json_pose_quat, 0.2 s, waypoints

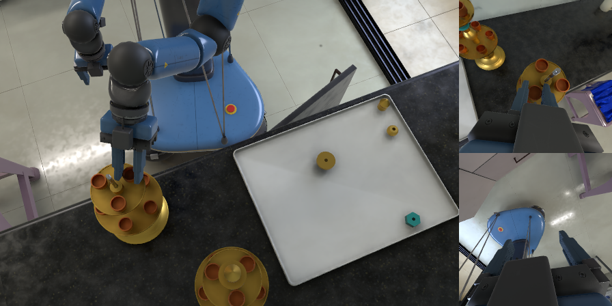R 240 -220 -1, 0 0 -100, 0 -100 0, 94. L 617 -100 245, 62 -17 -76, -25 -97 0, 29. Base. Camera 910 74 1062, -37 3 -93, 8 100 0
{"right": {"position": [0.240, -0.220, -0.001], "rotation": [0.000, 1.000, 0.000, 0.000], "gripper": 0.094}, "left": {"position": [0.617, -0.100, 0.245], "rotation": [0.045, 0.932, -0.119, 0.340], "gripper": 0.029}, "base": [0.000, 0.000, 0.000]}

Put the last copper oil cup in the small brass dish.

{"left": {"position": [0.617, -0.100, 0.244], "rotation": [0.045, 0.932, -0.120, 0.340], "gripper": 0.040}}
